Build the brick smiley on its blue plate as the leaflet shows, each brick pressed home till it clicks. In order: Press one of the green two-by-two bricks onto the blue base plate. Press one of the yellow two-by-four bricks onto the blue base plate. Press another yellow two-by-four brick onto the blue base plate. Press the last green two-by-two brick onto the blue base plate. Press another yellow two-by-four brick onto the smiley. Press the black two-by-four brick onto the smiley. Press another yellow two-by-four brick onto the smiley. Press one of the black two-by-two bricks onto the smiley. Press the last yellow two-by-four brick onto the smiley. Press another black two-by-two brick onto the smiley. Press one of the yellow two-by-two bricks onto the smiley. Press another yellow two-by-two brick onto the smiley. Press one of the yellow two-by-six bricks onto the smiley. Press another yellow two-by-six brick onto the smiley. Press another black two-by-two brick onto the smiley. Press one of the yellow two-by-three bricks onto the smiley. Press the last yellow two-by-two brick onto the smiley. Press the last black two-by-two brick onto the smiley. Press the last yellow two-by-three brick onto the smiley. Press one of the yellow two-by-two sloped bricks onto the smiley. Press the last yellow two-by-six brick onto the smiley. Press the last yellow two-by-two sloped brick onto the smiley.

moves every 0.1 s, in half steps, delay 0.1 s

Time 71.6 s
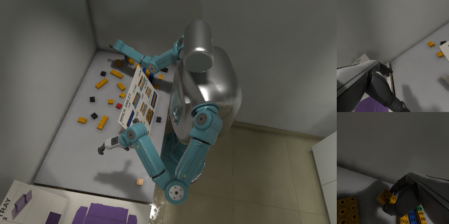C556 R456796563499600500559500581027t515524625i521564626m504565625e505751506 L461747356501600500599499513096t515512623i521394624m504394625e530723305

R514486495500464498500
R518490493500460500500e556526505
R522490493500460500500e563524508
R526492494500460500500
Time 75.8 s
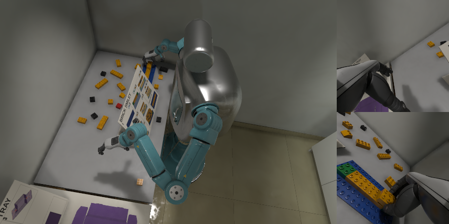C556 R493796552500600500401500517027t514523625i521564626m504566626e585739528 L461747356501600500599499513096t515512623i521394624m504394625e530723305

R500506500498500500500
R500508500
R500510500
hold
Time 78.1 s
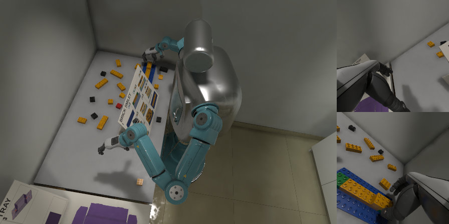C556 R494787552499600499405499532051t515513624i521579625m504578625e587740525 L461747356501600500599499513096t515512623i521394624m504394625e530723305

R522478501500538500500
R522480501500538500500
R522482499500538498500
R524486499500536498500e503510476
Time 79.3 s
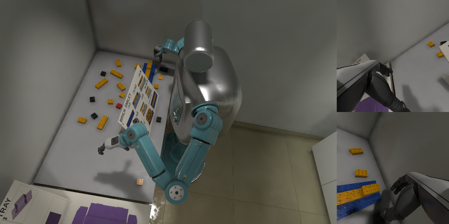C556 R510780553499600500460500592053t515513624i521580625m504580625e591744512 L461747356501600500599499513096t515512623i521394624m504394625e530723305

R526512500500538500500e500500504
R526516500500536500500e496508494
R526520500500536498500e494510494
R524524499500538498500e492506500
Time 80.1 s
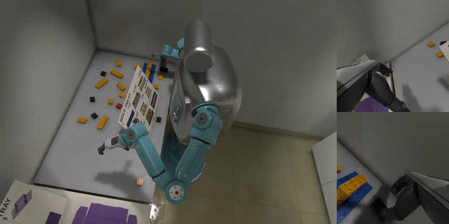C556 R520788553499600500514500599053t515513624i521580625m504580625e589746513 L461747356501600500599499513096t515512623i521394624m504394625e530723305

R506524500500520500500e485516489
R504514500e492510492
Re498502498
R500500500500500500500
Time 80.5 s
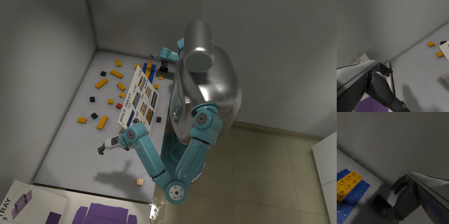C556 R522793553500600500528500596053t515513624i521580625m504580625e586749511 L461747356501600500599499513096t515512623i521394624m504394625e530723305

hold
hold
R500526496t500506500i500495500m500495500e505492512
R502548494e505490514
R502550496m500495500e500498504
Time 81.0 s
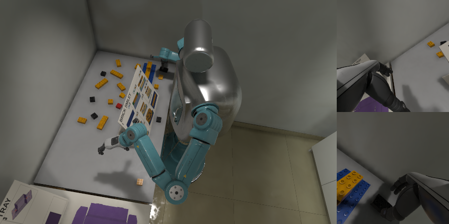C556 R522795553500600500528500596051t515514624i521579625m504579625e587748512 L461747356501600500599499513096t515512623i521394624m504394625e530723305

R502536498t500504500i500496500m500495500e496502496
R500522498t500504500i500496500m500495500
R500512500i500496500m500495500
R500506500t500503500i500496500m500495500
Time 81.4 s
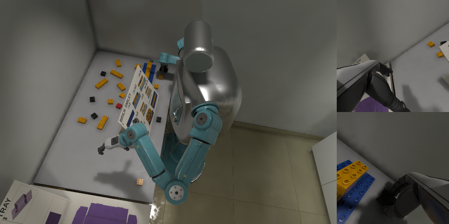C556 R522803552500600500528500596038t515520624i521573625m504572625e587748512 L461747356501600500599499513096t515512623i521394624m504394625e530723305

Rt500503500i500496500m500495500
Rt500504500i500496500m500495500
Rt500504500i500496500m500495500
Rt500499500i500496500m501500500
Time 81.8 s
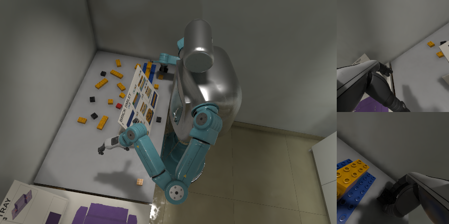C556 R522803552500600500528500596030t515523624i521569625m504567625e587748512 L461747356501600500599499513096t515512623i521394624m504394625e530723305

Ri500496500
Rt500506499i500499500m500497499
Rt501514497i500496498m500495498
Rt501519496i500493498m500494498
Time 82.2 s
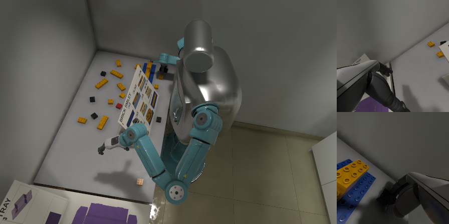C556 R522803552500600500528500596030t515522624i521566625m504566625e587748512 L461747356501600500599499513096t515512623i521394624m504394625e530723305

R500486500m500494498
R498460500t501516496i500492498m500493498
R484440501500492500500i499491498
R464436500500480500500t500515496
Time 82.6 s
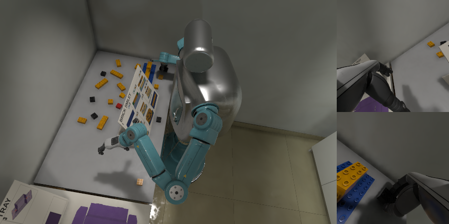C556 R522800552500600500528500596027t516525624i521567625m504566626e587748512 L461747356501600500599499513096t515512623i521394624m504394625e530723305

R444436499500470500500e479490549
R430436500500464500500e466488560
R426440500498462500500e459490559
R432446500498462500500e461488552
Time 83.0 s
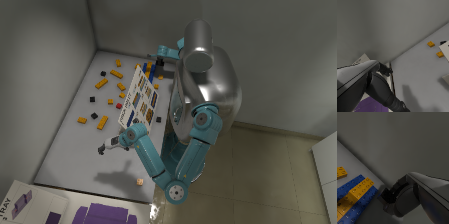C556 R511786552500600500509500600027t516525624i520567625m504566626e582746521 L461747356501600500599499513096t515512623i521394624m504394625e530723305

R440452500500462500500
R448456499500462500500
R458464501500462500500
R466470500500462500500
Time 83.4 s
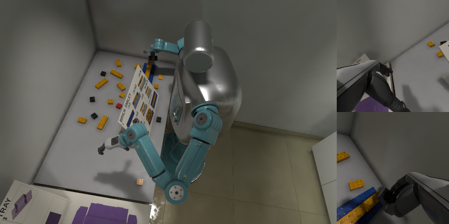C556 R498775552500600500481500598027t516525624i520567625m504566626e575743531 L461747356501600500599499513096t515512623i521394624m504394625e530723305

R472474500500462502500
R478480497500462502500
R484484495498462500500e515472517
R488490495498462500500
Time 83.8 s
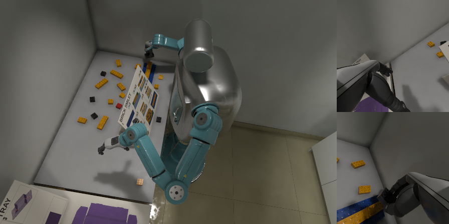C556 R492770552500600500455500589027t516525624i520567625m504566626e575738536 L461747356501600500599499513096t515512623i521394624m504394625e530723305

R492494494500462500500
R496498492500462500500
R499504490500462502500
R503510488500462502500
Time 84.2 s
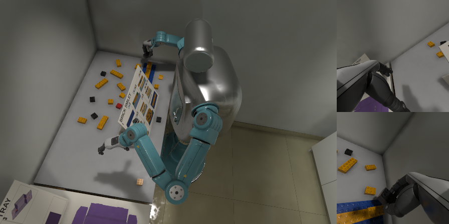C556 R490768550501600499432501573027t516525624i520567625m504566626e579733538 L461747356501600500599499513096t515512623i521394624m504394625e530723305

R505516484500462500500
R507522482500462500500
R507530478498462500500
R508538471498462500500e519494489
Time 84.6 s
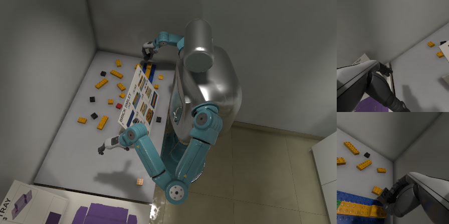C556 R491772547500600500414500551027t516525624i520567625m504566626e585729537 L461747356501600500599499513096t515512623i521394624m504394625e530723305

R504548466500464500500e513510483
R500558462500466500500
R496560466500470500500
R496554474500476500500
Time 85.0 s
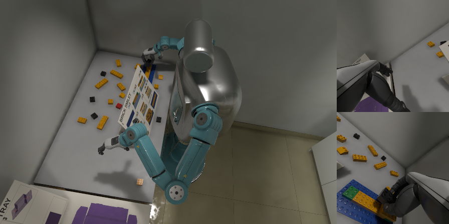C556 R492781540501600500404501526027t516525624i520567625m504566626e587729535 L461747356501600500599499513096t515512623i521394624m504394625e530723305

R497538486500484502500t499514496i500491497
hold
R500504498
hold
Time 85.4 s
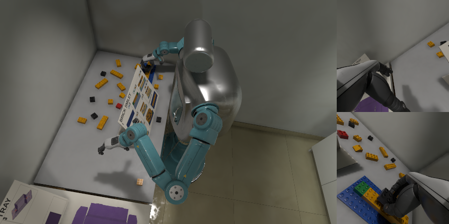C556 R491790536500600500401500514027t515524624i521566625m504566626e586729536 L461747356501600500599499513096t515512623i521394624m504394625e530723305

hold
R500500498500498500500
R502504498502496500500
R502516498
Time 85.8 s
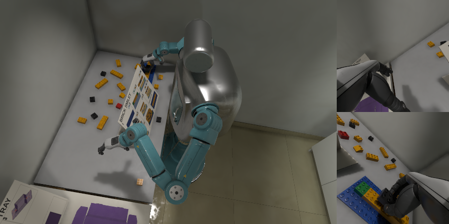C556 R491790536500600500401500513027t514524624i521566625m504566626e586729536 L461747356501600500599499513096t515512623i521394624m504394625e530723305

R500526500t501515497
R500524502
R500518502
R500512502
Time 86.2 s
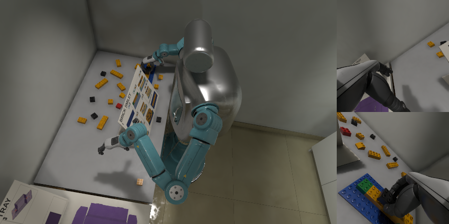C556 R491794536500600501401500512027t514524624i521566625m504566626e586731535 L461747356501600500599499513096t515512623i521394624m504394625e530723305

R500506502
hold
hold
hold
R500504500
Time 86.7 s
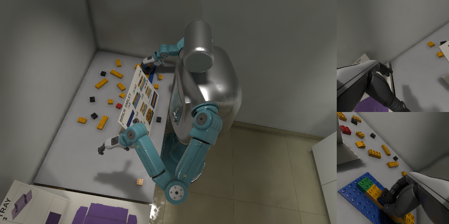C556 R491796536500600501401500512027t514524624i521566625m504566626e586731535 L461747356501600500599499513096t515512623i521394624m504394625e530723305

R500508500500502500500
R500510500t502516496i500493498
R500510500
hold
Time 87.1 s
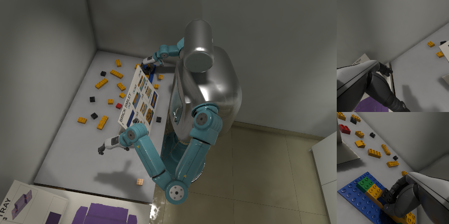C556 R491796536500600501401500513027t514524624i521565625m504565625e586732534 L461747355500600500599499513096t515512623i521394624m504394625e530723305

hold
R504520500t503520495i500491498m501492497
R506528500t504530490i500484495m501489496
R506526500t504533488i499482494m501488495
R506520500498500498500t504534488i499481494
